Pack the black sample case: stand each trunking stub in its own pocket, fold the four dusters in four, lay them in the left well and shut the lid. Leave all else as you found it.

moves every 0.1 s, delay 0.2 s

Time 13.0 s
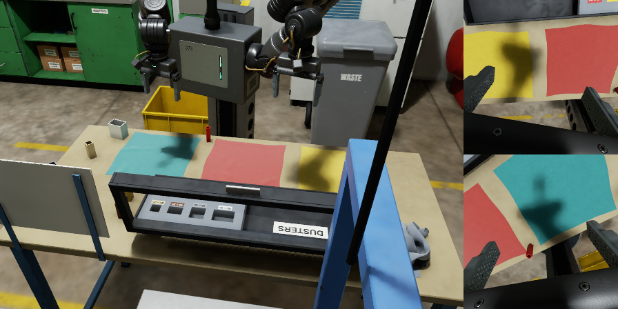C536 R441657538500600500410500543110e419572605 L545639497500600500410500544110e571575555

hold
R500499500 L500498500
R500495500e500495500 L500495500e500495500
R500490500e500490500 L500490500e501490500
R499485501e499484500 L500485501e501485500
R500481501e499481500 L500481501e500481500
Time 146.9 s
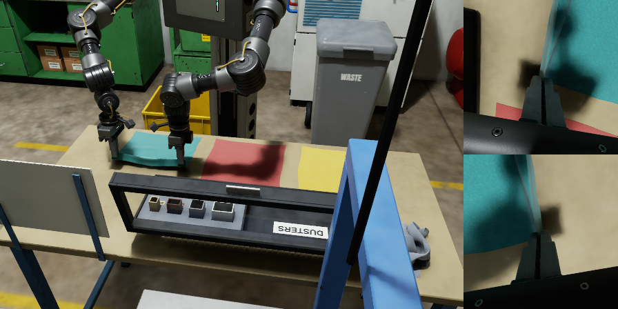C536 R394712531498599487485487402002e367614588 L455712521498599488516513598002e510622513

R503490516494500501500 L503489516494500501500e485485499
R504490517494500501500 L503490517494500500500e481484501
R504492517494500501500 L504492517494500500500e478485503
R504494518494500501500 L504494518494500501500e476486505
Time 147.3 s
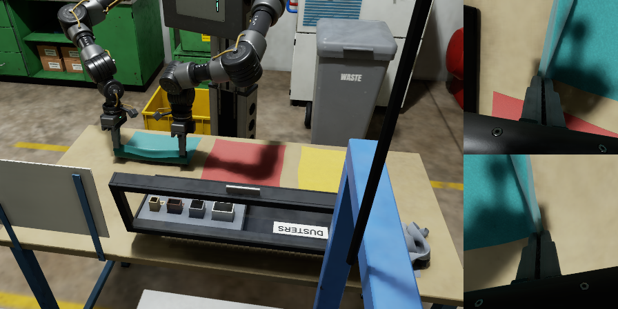C536 R395707538497598478485478404002e359612594 L456707527496598479515521597002e504615512

R504496518494500501500 L504495518494500501500e473487508
R504497518494500501500 L504496518493500501500e469488511
R503498519494500501500 L504498519493500501500e466490515
R504499519494500501500 L504499519494500500500e465493519
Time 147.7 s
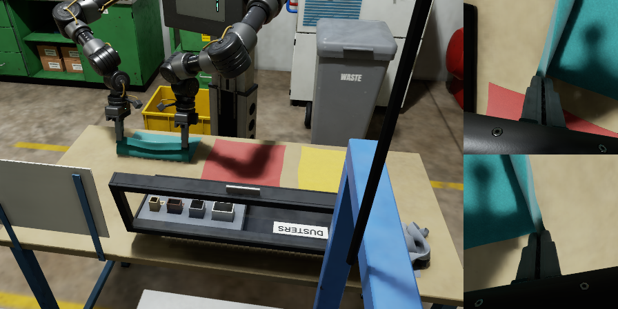C536 R397704545495595470485469406002e353613600 L457704535495595470515530594002e493610515

R504501519494500501500 L504500519494500500500e463493522
R504503519494500501500 L504502519494500500500e462495525
R504504519 L504504519496500500500e466496525
R504505519498500500500 L504505519498500500500e471497525
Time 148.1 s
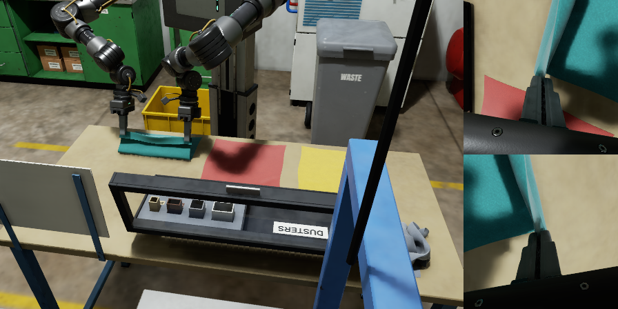C536 R398704553494592461485461409002e349616606 L459704543494592462515539591002e478607524

R504507518 L504507518e475497523
R504509518 L504509517
R504511516 L504511517500500500500
R504513515 L504512516
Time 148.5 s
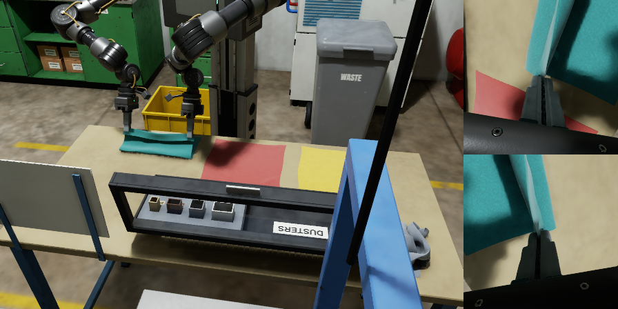C536 R399707561494591459485458410002e348619610 L460707550493591459515541590002e468607533

R503515514 L503514514
R503516513 L502516512
R502517511 L503517511
R502517509 L502517510e503521508
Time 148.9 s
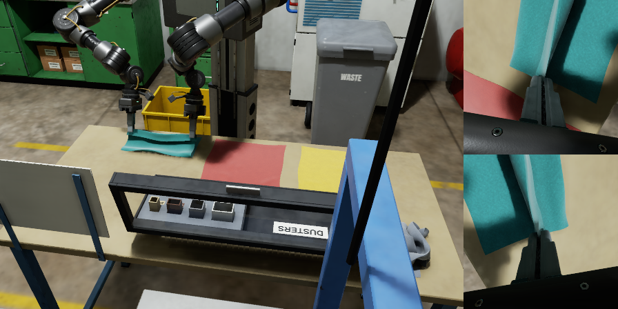C536 R401712567494591459485458410002e348625615 L462712557494591459515541590002e466614538

R502514507 L502515507
R502511505 L502511504
L501506503
R500502501
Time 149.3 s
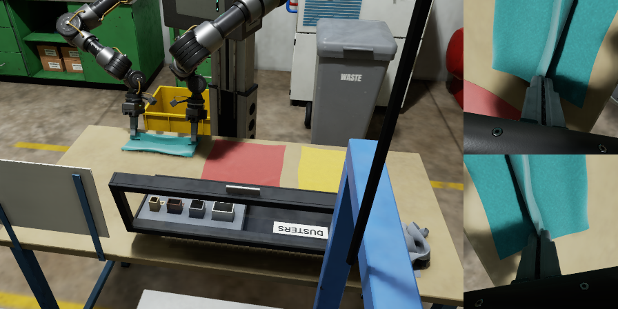C536 R402719570494591459485458410002e348629618 L463719560494591459514541590002e467620540

hold
hold
hold
hold
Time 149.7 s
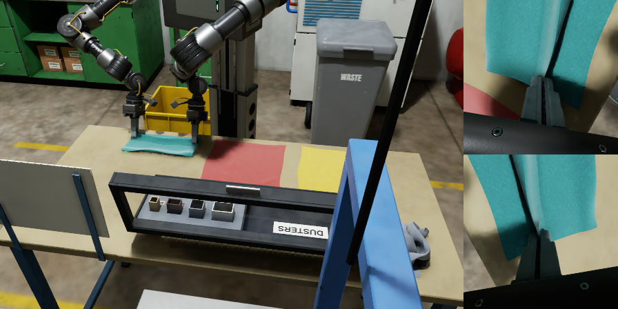C536 R402720571494591459485458410002e348629619 L463720561494591459515541590002e467621541

hold
R501499500 L501499499
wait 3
R501499500500500500510 L500500500500500500511
R501499501500500500523 L500499501500500500523
R501498501 L500497502
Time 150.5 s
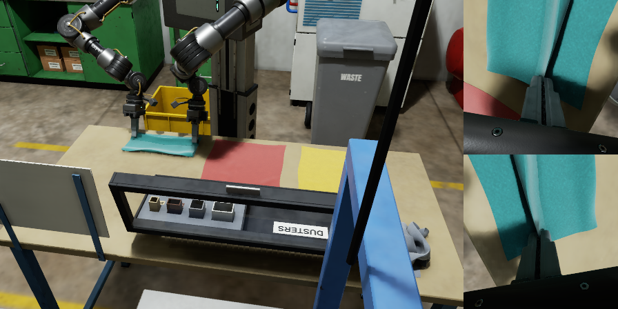C536 R402719571494591459485458410002e348629618 L463720561494591459515541590002e467621540

R500497502500500500524 L501497503500500500535
R500496503 L501497503
R500496503500500500505 L500496503499500500539
R501494503 L500493502
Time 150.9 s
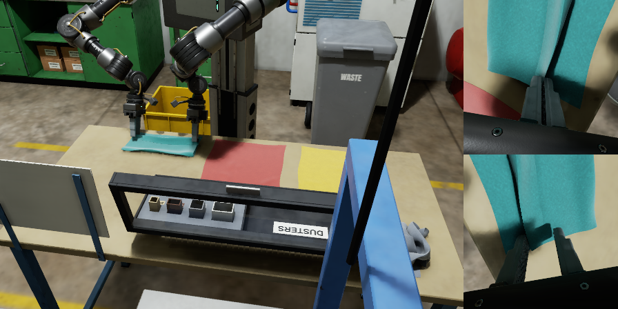C536 R402718571494591459485458410036e348629619 L463718561494591459515541590007e466620541

R501491503500500500504 L501491502500500500524
R501489503 L501489503
R501487503500500500505 L500487503500500500505e490487505
R500486502 L500486503e488484507
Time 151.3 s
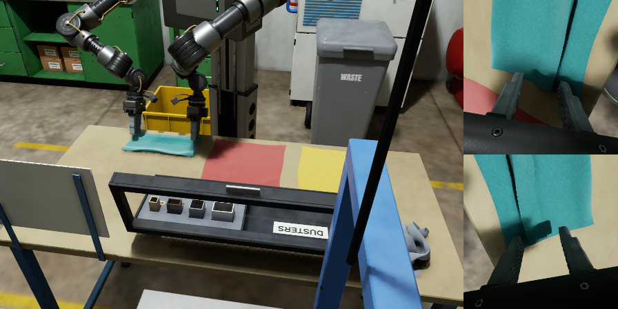C536 R402715573494591459485458410045e347627618 L463715563493591459515542590045e465618542

R500486502 L500486503e489484507
R500489502 L501489503e492488505
R500492502 L501492502e494491503
R500495501 L501496500
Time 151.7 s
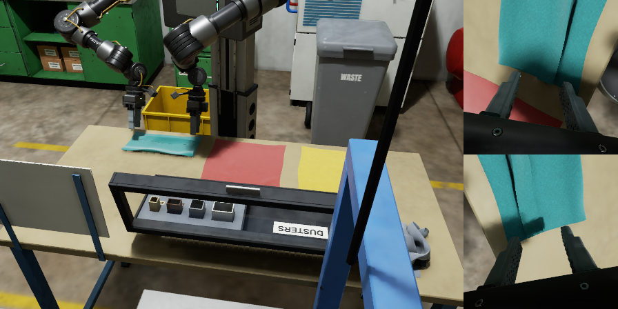C536 R402710574494591458485458410050e346624616 L463710564493591459515542590050e460612544

hold
hold
hold
R500502497502500500496 L500501497502500500496
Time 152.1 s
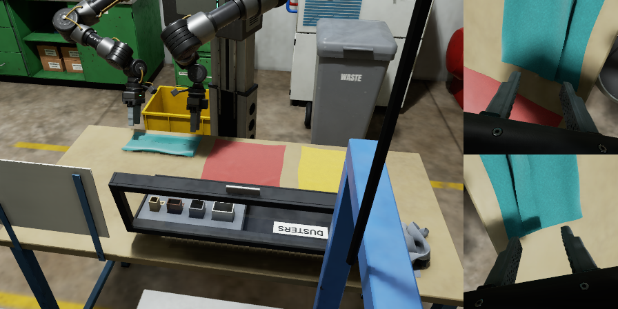C536 R402708574494591459485458410050e346623616 L463708564493591459515542590050e459611545

R499503493504500500492 L499502494504499499492
R498505487507499499500 L498505487508499499500
R497506482510500498500 L498507483511500498492
R496508479513500498500 L497508480513500498500
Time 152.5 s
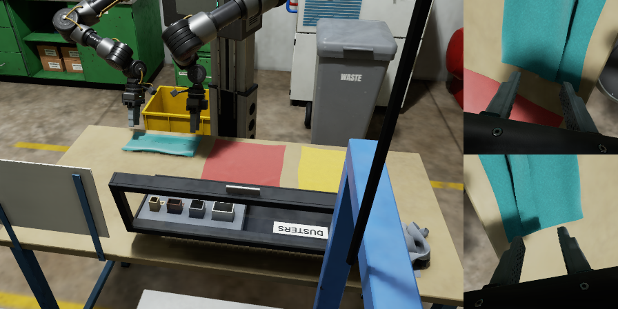C536 R402709572494592462485461409042e348622612 L463709563495592462514538591042e464610538

R496507479513500498500 L496508480513500498500e548498457
R496508481513500498500 L496508480513500499500e551503462
R496508482513500498497 L497508482513500499500e547505470
R497509483513500498500 L498509483513500498500
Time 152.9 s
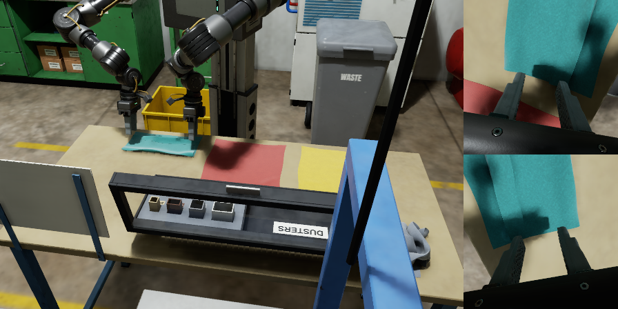C536 R400712564497598479485478404042e353619604 L462712554498598479515521597040e483609521

R497509486511500498500 L498510485512500498500
R498510490509500499500 L498510489509500499500
R499510493506500499500 L498510493506500500500
R500510496 L499509497504500500500
